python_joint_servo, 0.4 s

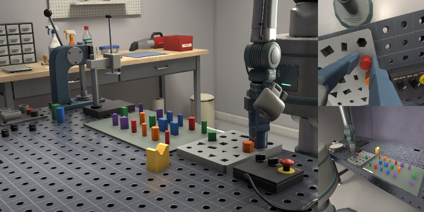R joints -28 58 115 9 5 37, 428 219 40, 1 2 -100, 29 96 2, 31. Torso joints 403. Base. Camera 1148 1090 425, -41 -88 -24, -90 43 -4
arm.servo_j([-0.497, 1.020, 2.014, 0.154, 0.086, 0.641])
arm.gripper.move(0.031)
torso.move(0.403)
base.move(0.000, 0.000, 0.000)

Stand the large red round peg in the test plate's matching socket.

arm.servo_j([-0.498, 0.979, 2.028, 0.119, 0.113, 0.678])
